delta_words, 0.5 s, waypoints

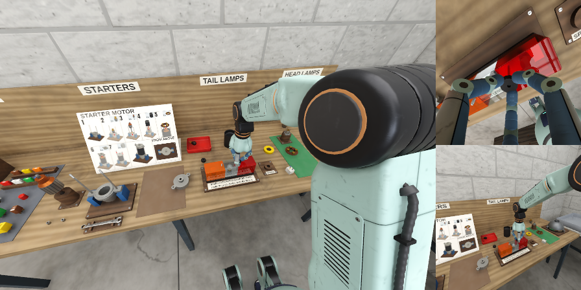R 94 509 433, 0 100 -1, 62 -1 -78, 19, tips 0 -16 145, 17 4 145, -12 14 145. Base. Camera 615, 0 69 72, 100 0 0

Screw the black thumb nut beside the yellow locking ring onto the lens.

R up 2 cw 3 close 15t500508496i484504495m509485492 B500500500
